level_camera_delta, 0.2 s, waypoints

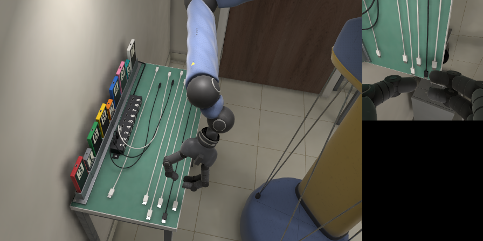R 36 978 506, -40 87 -28, 91 34 -24, 18, tips 0 -21 158, 15 20 160, -15 19 160. Base. Camera 1889, 3 79 61, 100 -4 0

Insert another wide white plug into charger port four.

R495515490512501484501t500500500i500501500m500500500 B500500500
